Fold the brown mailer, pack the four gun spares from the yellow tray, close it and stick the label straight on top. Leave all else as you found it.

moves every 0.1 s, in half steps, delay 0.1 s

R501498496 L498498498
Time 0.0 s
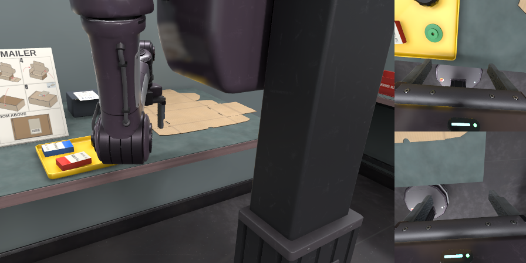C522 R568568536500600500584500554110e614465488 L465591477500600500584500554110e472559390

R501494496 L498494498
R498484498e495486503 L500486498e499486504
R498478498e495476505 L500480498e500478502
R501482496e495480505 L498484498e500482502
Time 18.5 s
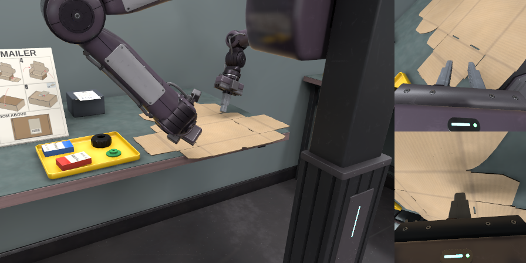C522 R529605570480586453584539536000e591514554 L494598490499554584585545473030e451507401

R497492501e466492487 L549506469525528536504
Re491500495 L556510473529528541500
L558514476531526542500
L555518482530524543500
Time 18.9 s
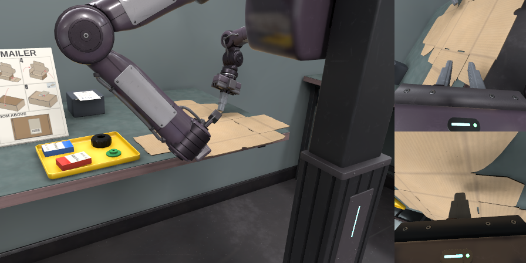C522 R528604570480585452585540535000e580512550 L506600484506534594559574469030e456521404

L552520482532522544500
L553522485533522543500e552562503
L556524489533522543500e560556489
L556524492532520544500e563550484
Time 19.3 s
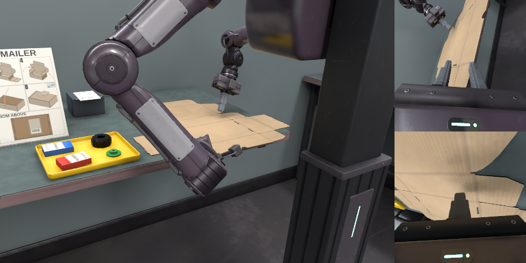C522 R528604570480585452585540535000e580512550 L516604481513516598530593481034e464531405

L555524498531520542496e562544490
L547522526524516530500e548538510
L537518555512508519500
L522508546504504509500
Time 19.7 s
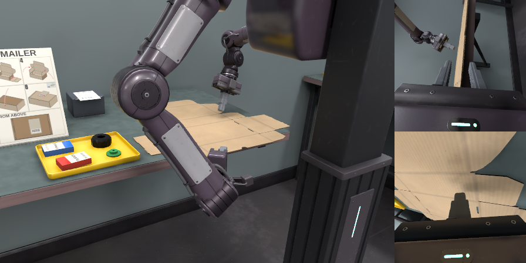C522 R528604570480585452585540535000e580512550 L526610484523501597503600499031e477541404

R504498498 L507502516501502503500
hold
hold
hold
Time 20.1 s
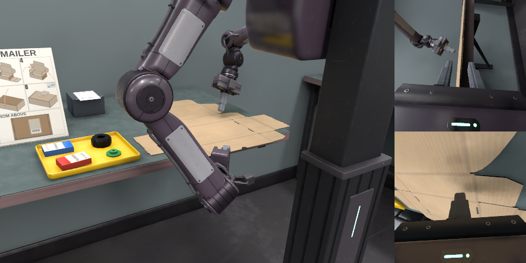C522 R528604570480585452585540535000e580512550 L528610488524500597500600500030e479544407

hold
L502500501
hold
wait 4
R506496494
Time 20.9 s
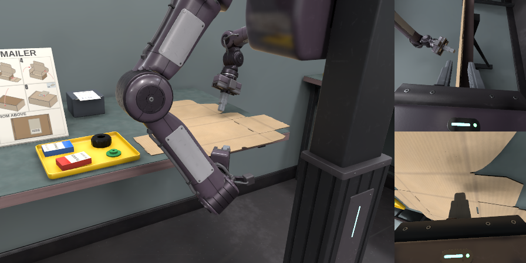C522 R528604570480585452585540535000e580512550 L528610488524500597500600500030e479544407

hold
R508498495
hold
hold
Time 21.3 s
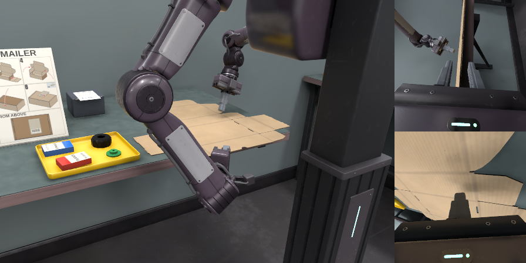C522 R528604570480585452585540535000e582512551 L528610488524500597500600500030e479544407

R504516493 L508500521500498500496
R505532491 L517502542502498501494
R502530492 L517502550
R502518497 L513500545
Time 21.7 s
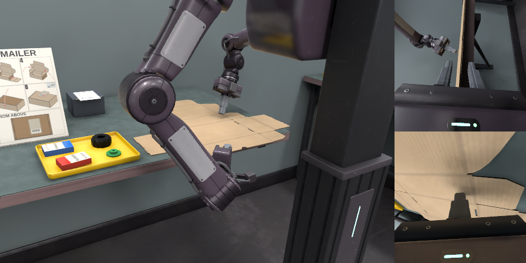C522 R529608569480585451585540535000e578513549 L530611493523500597500600500030e480545409

R505510496500498500500 L508498526
hold
hold
L500500500500500500476
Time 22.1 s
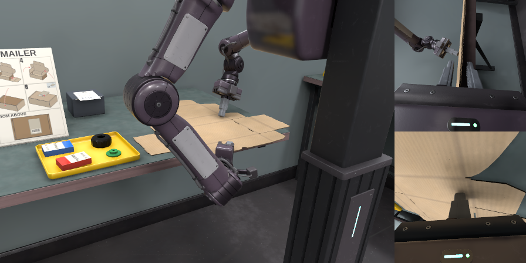C522 R529609569480585451584540535000e576513547 L531611499523500597500600500024e481547412

hold
hold
hold
hold
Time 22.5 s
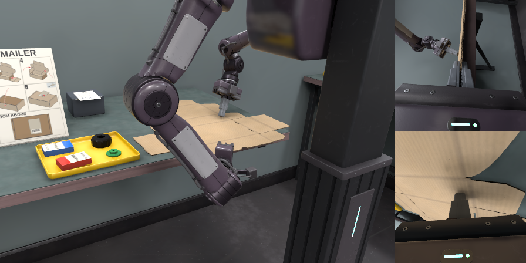C522 R529609569480585451584540535000e576513547 L531611499523500597500600500003e481547412

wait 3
L502500501
hold
hold
L501486503486500492500
L500472504473500484500
L499466506469500482500
L498466508471500483500
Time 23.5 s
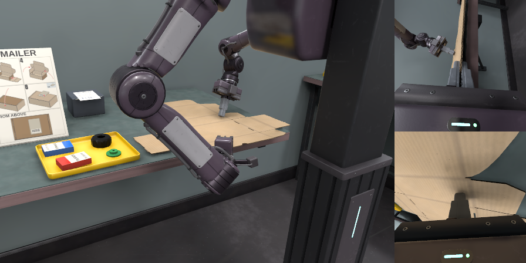C522 R529609569480585451584540535000e576513547 L531607499524511597508599487003e475543410

L497468510470500480500
L498468511470500480500
L497466512469500482500e457456502
L496468514467500481500
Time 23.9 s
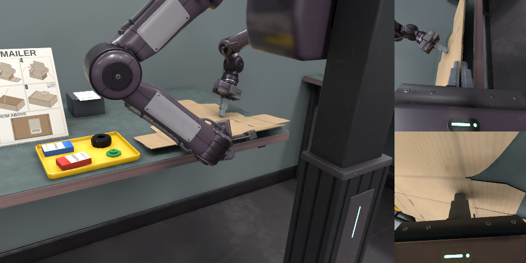C522 R529609569480585451584540535000e576513547 L530600500526528592521592466003e464533408

L496470514467500481500
L495472516469500482500
L494472518469500482500
L493470519470500480500
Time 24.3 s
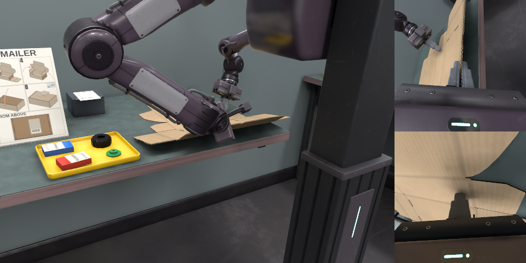C522 R529609569480585451584540535000e576513547 L529594502532545583533577446003e456523408

L493470519470500480500
L492468521469500482500
L489462526470500480500
L486456531470500480500
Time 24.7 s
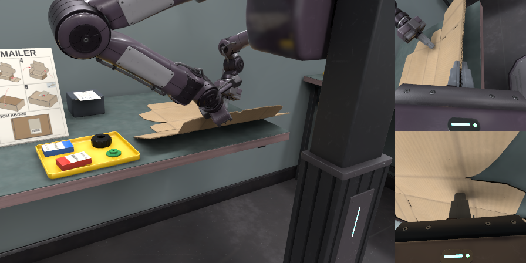C522 R529609569480585451585540535000e576513547 L527586506539558571543557430003e450514409

L483452536470500480500
L483452541472500481500
L480452546472500481500
L475452550472500481500
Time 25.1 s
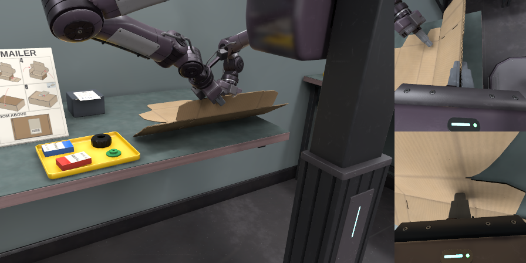C522 R529609569480585451585540535000e576513547 L523576512548567556550532419003e446508414

L471452557469500482500e487492569
L467454564471500483500e491494578
L460460574474500485500e496496581
R505502496 L460466579479498488500
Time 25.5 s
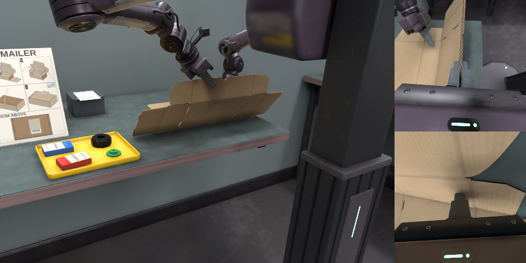C522 R529609570480585451585540535000e576513547 L515565524558571540552506415003e443505427

R510470511e531482526 L470480561488498493500
R514432527e559458549 L486494536495498497500
R519410539502502504500e572442555 L495502520
R526410539506500506500e573438546 L497504517500498500500
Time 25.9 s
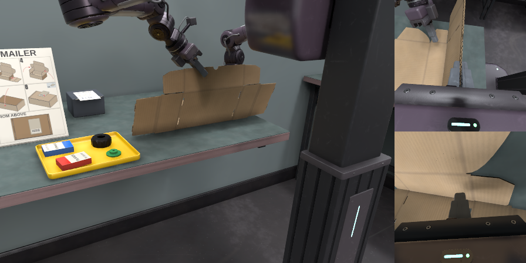C522 R530600574480585452585540536000e583509553 L509560534563571533552494415003e444505439

R537420543509500512500e590440537 L496504519
R546430548514502520500e606454533 L496504519500498500500
R550434553517502522500e609466516 L496504519500498500500
R551434556518502525500 L496504519498498499500
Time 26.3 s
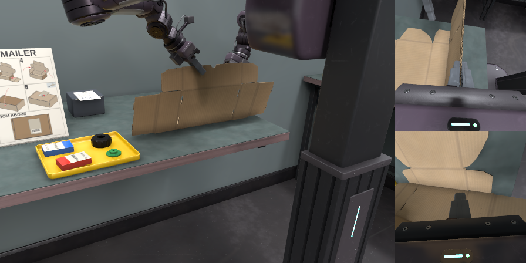C522 R538583585470587460580545539000e605496562 L508560536563571532551493415003e444504442

R551436556518502525500 L496504519
R545440553519502523500 L494502522500498500500
R527466532517500519500 L482504538498498499500
R508492514512498514500 L468504553497498498500
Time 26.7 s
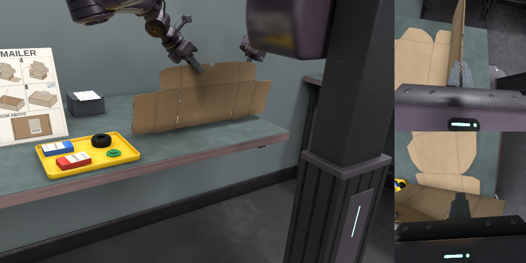C522 R548570596455585473572553545000e627491562 L506559541564570531552491415003e444504445

R497502505511498513500 L460510563497498498500
R497502505512500514500 L459518564498498499500
R498502503513500513500 L461528561497498498500
R498502503512500512500 L465538556495498497500
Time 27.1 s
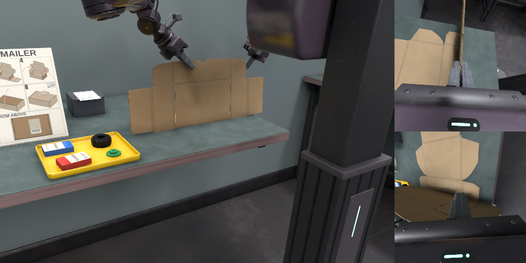C522 R548570598446582480566555550000e635492559 L498559554566570528551486415003e448502458

R498502503511500513500 L467548552495498497500
R498502503511500513500 L472552544493498496500
R500500500508500507500 L485542521
L498530499496498500500
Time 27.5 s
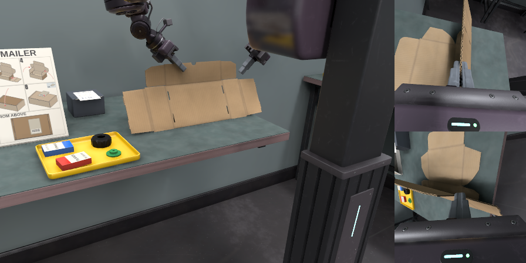C522 R548571599439578486561557555000e641494557 L490564567568569526551482416003e456499474

R499496495
hold
hold
L505520487
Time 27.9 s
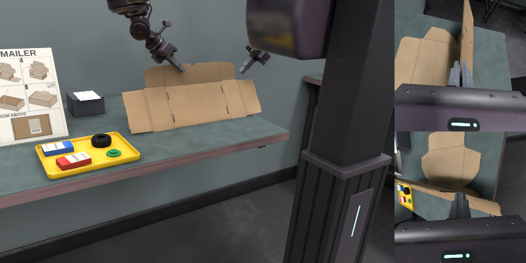C522 R548571599439578487561557556000e642494556 L490565567567569527551483416003e457499476

hold
hold
R498498496
R495498497
hold
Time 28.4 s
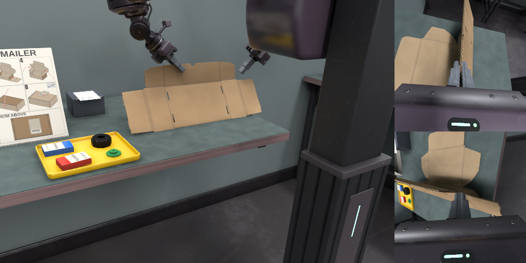C522 R548571599439578487561557555000e642494556 L490565567567569527551482416003e457499476

hold
R498500499 L526502457501500503500
R497502498 L543482428506500506500
R496502495 L552480412508500507500
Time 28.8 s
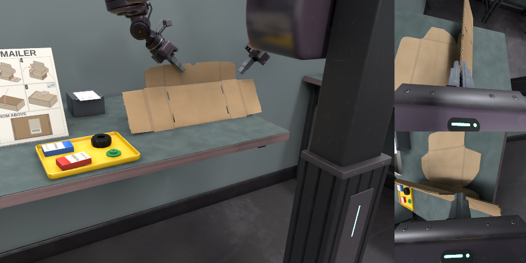C522 R547571600439578487561557555000e641495557 L491564565566569528552484416003e454500471

L554484409508502507500
R500502500 L553496411506502506500
R497504501 L551504414507502504500
R496504500 L550514416507502504500
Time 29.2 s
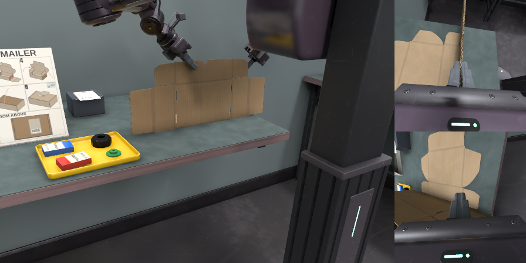C522 R547572599439578487561557556000e641495557 L502558547563570534553494415003e446505450

R497504498 L550524416507502504500
L549538418503500502500
R498502499 L545552424500500500500
R496502500 L538568436
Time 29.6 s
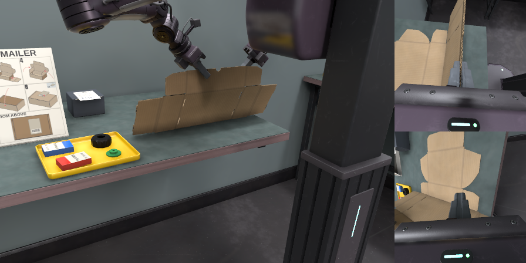C522 R546573600439578487561557555000e640495557 L513562530560571538553501415003e444507434

R496506500 L531580448
R498524499501500503500 L520592466
R499544497504500505500 L514596476
R500558493506500506500 L511582481
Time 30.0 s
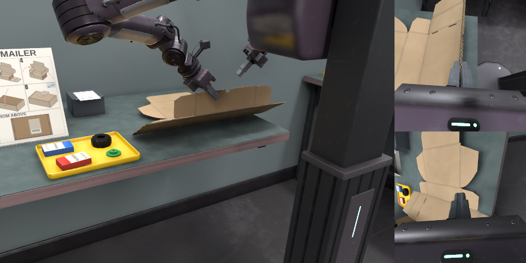C522 R545575600438578487560557556000e639497557 L520578518560570538553500415003e446512427

R499562490505498508500 L506562485
R500566488505498508500 L504552489
R499564490506500506500 L502548492
R500540493504500505500 L501530494
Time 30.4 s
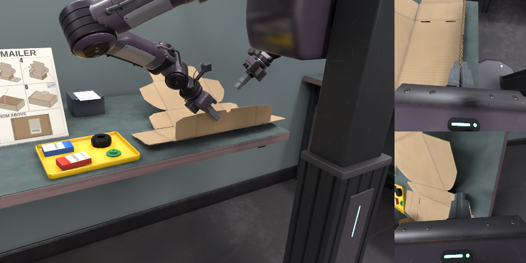C522 R545589598435575489557558558000e638503556 L521594516560570538553501415003e449518426

L500510496
R501500498
hold
R499500495
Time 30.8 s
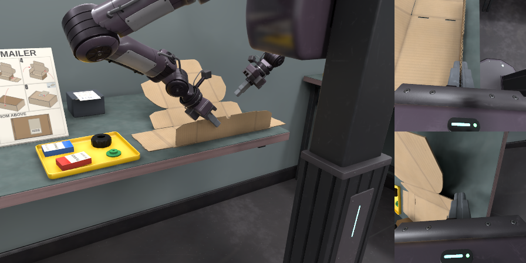C522 R545595598433574490556558559000e638506555 L522597515560570538553501415003e450519426

R484512488492500498500
R469530482483498497500
R462538482486498496500
R465538484
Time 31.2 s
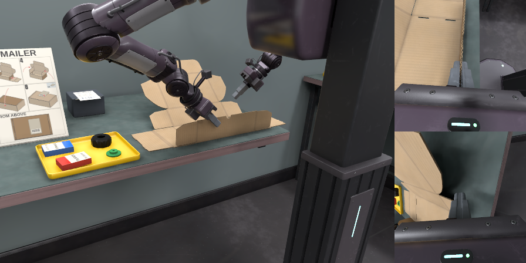C522 R542598596434574485556561556000e632508556 L522597515560570538553501415003e450519426

R466536487
R470532487 L501500498
R494512475
R520488463e541490497
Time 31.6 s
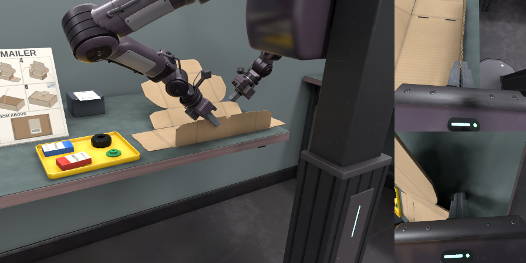C522 R534607593435574483556562555000e623513556 L522597515560570537553500415003e450519426

R535476458e560480494
R540480449
R530474446502502497500
R519466441505504491500
